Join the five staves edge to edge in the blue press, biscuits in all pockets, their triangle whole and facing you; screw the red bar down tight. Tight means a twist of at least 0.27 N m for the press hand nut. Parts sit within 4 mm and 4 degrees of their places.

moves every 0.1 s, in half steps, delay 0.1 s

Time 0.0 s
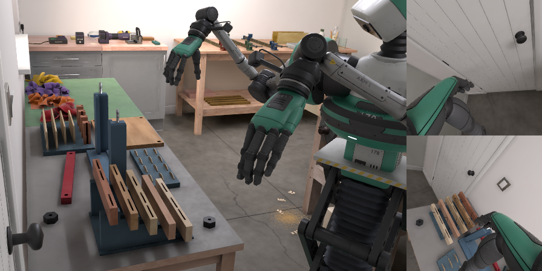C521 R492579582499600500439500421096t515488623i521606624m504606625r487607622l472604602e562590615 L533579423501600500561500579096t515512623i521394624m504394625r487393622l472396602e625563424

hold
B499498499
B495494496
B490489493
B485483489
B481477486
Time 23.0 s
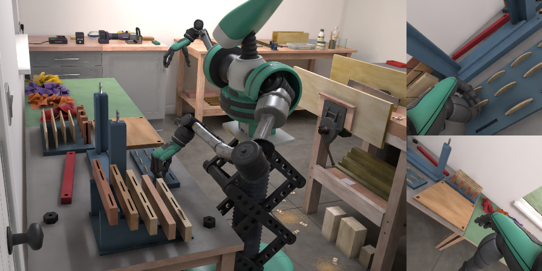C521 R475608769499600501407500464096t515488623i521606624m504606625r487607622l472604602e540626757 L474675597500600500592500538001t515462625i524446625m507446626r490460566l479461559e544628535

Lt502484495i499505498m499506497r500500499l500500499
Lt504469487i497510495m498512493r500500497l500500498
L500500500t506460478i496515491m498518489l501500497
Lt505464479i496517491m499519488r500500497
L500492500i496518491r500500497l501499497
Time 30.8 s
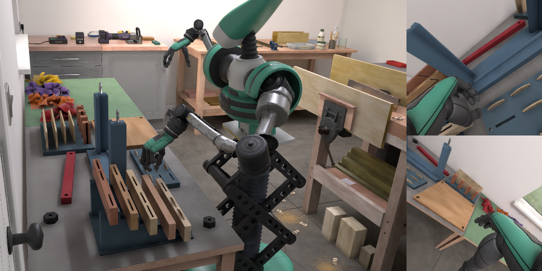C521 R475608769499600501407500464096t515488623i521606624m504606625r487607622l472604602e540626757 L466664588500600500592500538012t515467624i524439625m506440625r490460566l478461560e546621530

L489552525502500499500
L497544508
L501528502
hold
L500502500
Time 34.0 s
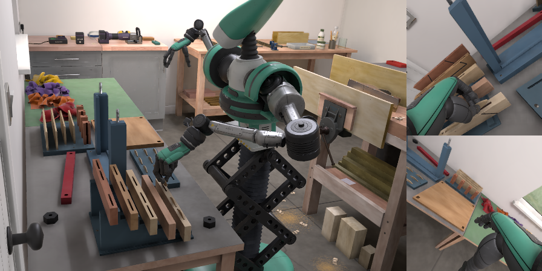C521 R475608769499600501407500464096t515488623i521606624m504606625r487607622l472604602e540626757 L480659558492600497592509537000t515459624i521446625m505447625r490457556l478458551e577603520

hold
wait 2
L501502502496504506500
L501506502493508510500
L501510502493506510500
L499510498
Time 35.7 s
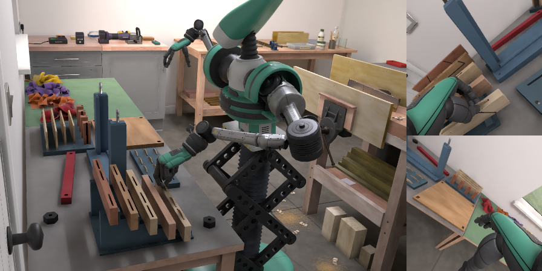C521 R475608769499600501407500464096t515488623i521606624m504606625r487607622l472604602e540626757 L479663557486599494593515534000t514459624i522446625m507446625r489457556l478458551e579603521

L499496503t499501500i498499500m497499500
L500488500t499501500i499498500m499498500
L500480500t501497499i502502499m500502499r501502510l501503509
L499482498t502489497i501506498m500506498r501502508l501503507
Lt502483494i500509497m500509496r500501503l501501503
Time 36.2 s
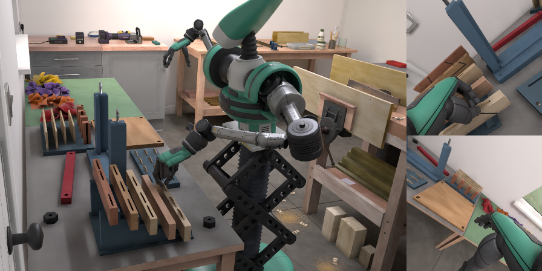C521 R475608769499600501407500464096t515488623i521606624m504606625r487607622l472604602e540626757 L479660558486599494593515534000t515460624i523445625m506446625r490459561l478461556e579602521

L500504500t502484493i499508497m500508496r500500497l501499497
L500512500t502486494
L502516499r500500497l501499498
L501516497t501493497i499505498m499504498r500499497l500500498
L501516497t500498499i499502499m500502499l500499498
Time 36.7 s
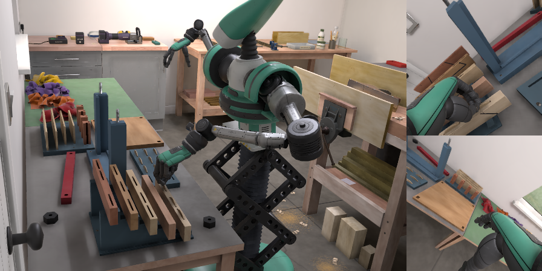C521 R475608769499600501407500464096t515488623i521606624m504606625r487607622l472604602e540626757 L479661557486599494593515534000t516454622i523447624m506449624r490459560l479460554e579603521

L501516497t500500501i499501500m500501500r499499500l500499500
L501516497t500500501r499500502l500500501
Ll500501502
Lr500500502
L501518497501500497500
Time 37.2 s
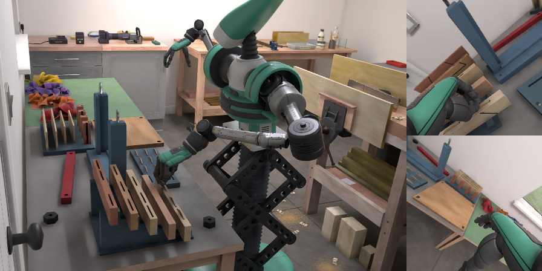C521 R476608769499600501407500464096t515488623i521606624m504606625r487607622l472604602e540626757 L479662558485599494593516533000t515453622i523445626m506447625r490459561l478460555e579603521

Lr500500501l501500501
L501512497t500502500m500502499
L499502498500500500500t500507501i500499499m500498499r500500502l500500502
L498490501t500512502i500496500m500494500r500502503
L497480503t499512502i500494500m500493500r500502504l500500502
L492472521500498500500t499509502m500495501r500501503l500500502
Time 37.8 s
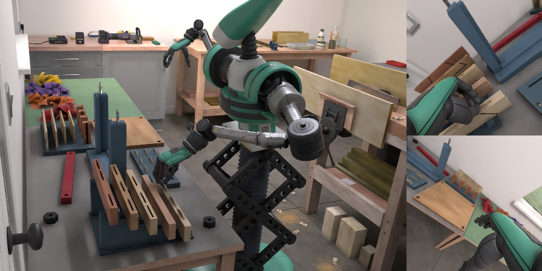C521 R475608769499600501407500464096t515488623i521606624m504606625r487607622l472604602e540626757 L479661557485599494593516533003t515461623i523443625m506443625r490460563l478460557e579602521

L485474544501498497500t500504501e454524501
L475484571502498495500r500499501e426546506
L471494590501498493500e402564517
L471502604501496493500l501501501e388574530
L478504609503496492500
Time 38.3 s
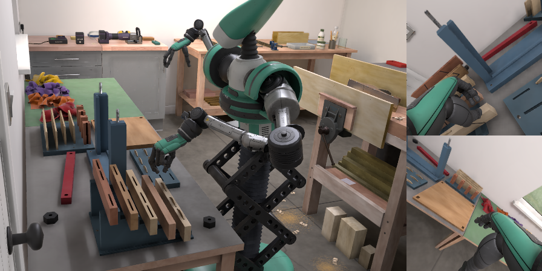C521 R475608769499600501407500464096t515488623i521606624m504606625r487607622l472604602e540626757 L475657573489599494593512535013t515467625i523439625m506440625r490460566l478460559e566610522

L485506611503498492500
L494510611505498491500
L500514610503498492500
L507518609505498491500e419542568
L510526603506500493500e434538566
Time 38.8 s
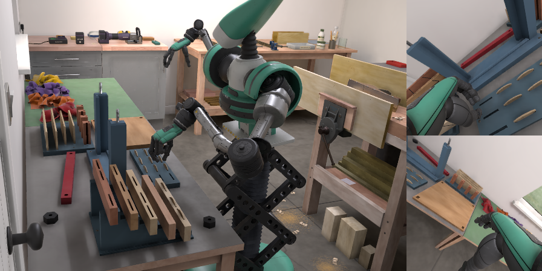C521 R475608769499600501407500464096t515488623i521606624m504606625r487607622l472604602e540626757 L473659600496600497592505538013t515467625i523439625m506440625r490460566l479461560e541626535

L515540594506500493500e452536564
L514552573
L509556544
L504552518502500499500
L502542504
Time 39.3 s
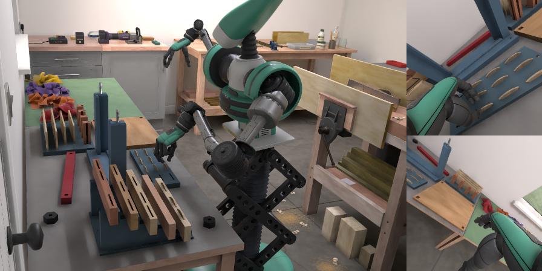C521 R475608769499600501407500464096t515488623i521606624m504606625r487607622l472604602e540626757 L476670618500600500592500538013t515467625i523439625m506440625r490460566l479461560e531635549

L501528497
hold
L500502500
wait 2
Lt500496500i500502500m500503500
Lt500494500i500504500m500505500
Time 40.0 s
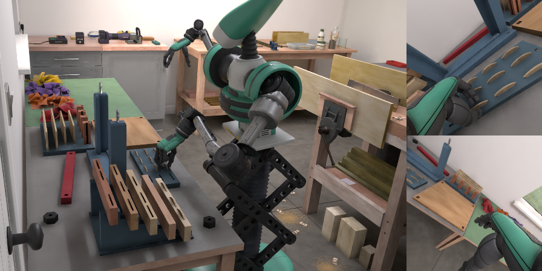C521 R475608769499600501407500464096t515488623i521606624m504606625r487607622l472604602e540626757 L476675618500600500592500538013t515467625i523439625m506440625r490460566l479461560e533637549

Lt500494500i500504500m500505500
Lt500494500i500505500m500505500
Lt500495500i500505500m500505500
Lt500500499i500505500m500501499
Lt500491497i500503499m499504498
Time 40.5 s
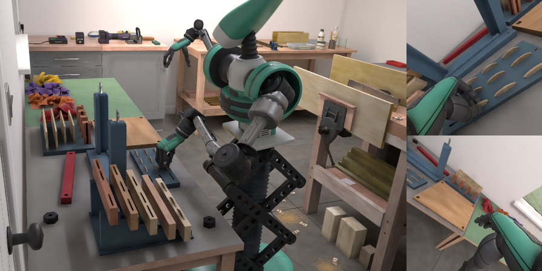C521 R475608769499600501407500464096t515488623i521606624m504606625r487607622l472604602e540626757 L476675618500600500592500538001t515462625i524445626m507446626r490460566l479461560e533637549

Lt502475490i498508496m499510494r500500497l500500498
Lt505463482i496514493m498516491
Lt506461478i496518491m498519489r500500497l501500497
L500496500r500500497
L500484500r500500497l501499497
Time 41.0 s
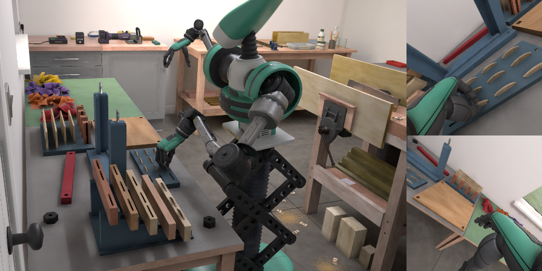C521 R475608769499600501407500464096t515488623i521606624m504606625r487607622l472604602e540626757 L476675618500600500592500538000t515459624i521446625m509446625r490460563l479461557e533637549

L498470496t506463479r500500497
L499464474i500519491r500500497l500500498
L500466447498500501500r500499497l500500498e518472458
L500464419e537460437
L500458401499502503500e554452426
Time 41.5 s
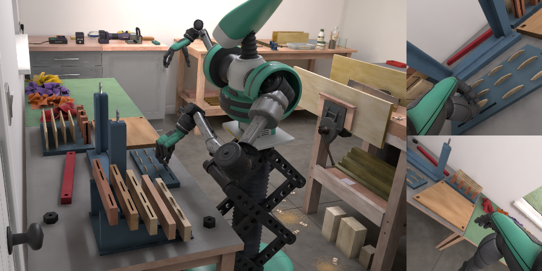C521 R475608769499600501407500464096t515488623i521606624m504606625r487607622l472604602e540626757 L476669614500600500592500538000t516459624i523446625m507447625r490460559l479460554e534634546

L502456391499502503500t504463479i496517492r500499498l500499499e568448424
L502456389e575442430
L502460389497500503500e580438439
L502460389r499499499l500499499e586434447
L502462389497500503500e587432455
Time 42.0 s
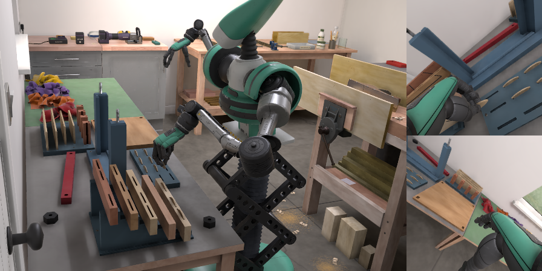C521 R475608769499600501407500464096t515488623i521606624m504606625r487607622l472604602e540626757 L476658588498600499593503537000t516459624i524446625m507447625r490458557l478459552e550620528

L501462387499500503500
L500468385499500503500
L500468385499500503500
L500472385499500503500
L500474385498500505500
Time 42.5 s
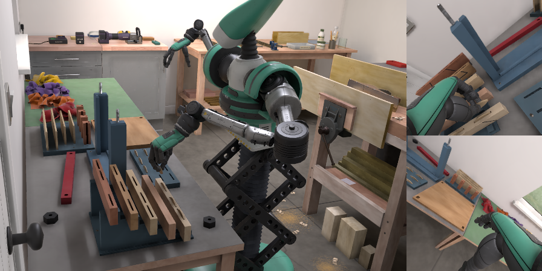C521 R475608769499600501407500464096t515488623i521606624m504606625r487607622l472604602e540626757 L475650559496600498593505537000t516459624i524446625m507447625r490458556l478458551e571604520

L501476383
L501478383
L501482383499498503500
L501486383498498505500
L501490383
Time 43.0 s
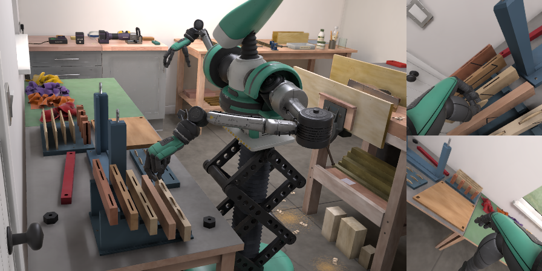C521 R475608769499600501407500464096t515488623i521606624m504606625r487607622l472604602e540626757 L475644530493600497593507537000t516459624i524446625m507447625r490458556l478458551e584593520

L501492383
L501502394499500503500
L501510407
L501518440
L501520469498498501500
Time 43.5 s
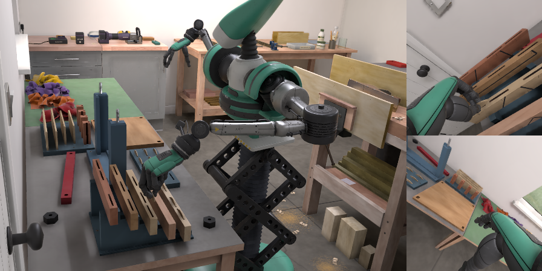C521 R475608769499600501407500464096t515488623i521606624m504606625r487607622l472604602e540626757 L475644503491599496592510537000t516459624i524446625m507447625r490458556l478458551e587591521

L500516491
hold
L500500500500500500500
hold
hold
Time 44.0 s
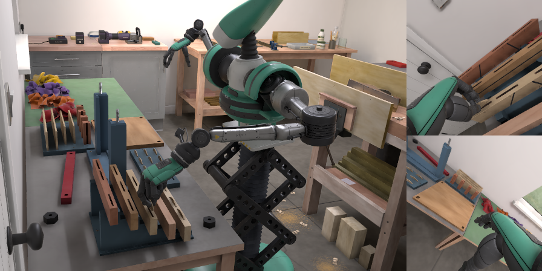C521 R475608769499600501407500464096t515488623i521606624m504606625r487607622l472604602e540626757 L475647499490599496592511538000t516459624i524446625m507447625r490458556l478458551e586592521

hold
L498504501499502498500
L496508502501504497500
L496512500
L497510497
L499510498
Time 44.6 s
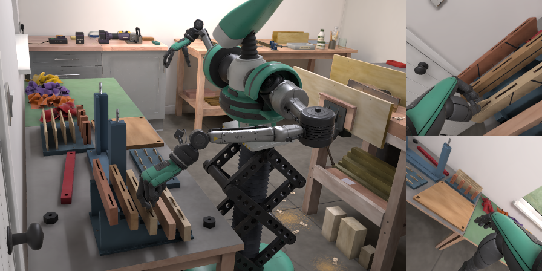C521 R475608769499600501407500464096t515488623i521606624m504606625r487607622l472604602e540626757 L475649499492600496593509536000t516459624i524446625m507447625r490458556l478458551e585593521

L500512500
L500514500
L500512500
L500508500
hold
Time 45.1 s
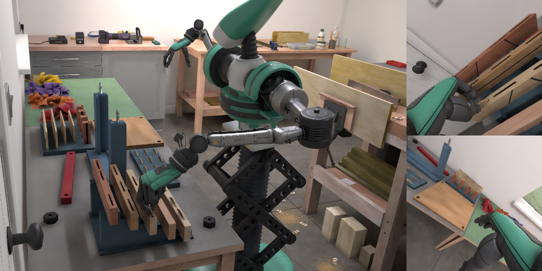C521 R475608769499600501407500464096t515488623i521606624m504606625r487607622l472604602e540626757 L475651499491600496593509536000t516459624i524446625m507446625r490458556l478458551e585593521

hold
L500502500t502480492i497509496m498510495
L498500501t500501500i500501500m500501500
L498498501i500499500m500499500
L500496500t500501500i501499500m501499500
L501488502t500501499i500498499m500498499
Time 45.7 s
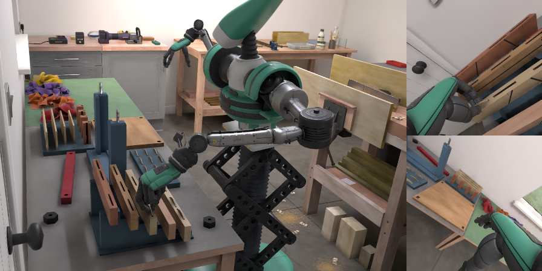C521 R475608769499600501407500464096t515488623i521606624m504606625r487607622l472604602e540626757 L474651499492600497593509536002t516462625i524444626m507445626r490458556l478458551e585594520

L499480503t500495499i499502500m499503499r500502510l501503508
L498480501t500487496i498506498m498507497r500502508l501502507
Lt501481493i498509497m498510496r500500503l501501503
L500504500t502482493i498509497m499509496r500500497l501499498
L500514500t502485493r500500497
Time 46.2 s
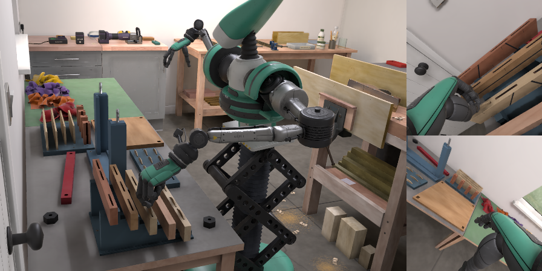C521 R475608769499600501407500464096t515488623i521606624m504606625r487607622l472604602e540626757 L474648499491600496593509536000t515454623i523447625m506449624r490459562l479460556e585593521

L500518500i498508497r500500497l500500498
L502518499t502485493r500499497l500500498
L503518501t501488495i499507497m500506497l500499498
Lt502487495i499508497m500507497r500499498l500499498
L502520499t502486494m499508496r500499498l500499498
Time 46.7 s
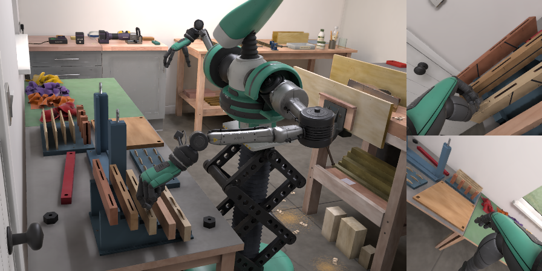C521 R476608770499600500407500464096t515488623i521606624m504606625r487607622l472604602e540626757 L474649499491599496593510536000t515453622i524447625m506448625r490459558l478459553e585593521

hold
Lt501491497i498506498m499506497r500499499
Lt501490496i498506497
Lt501489495i497507497m500507496
L500514500t501492496i498506497m500506497r500500501l500500501
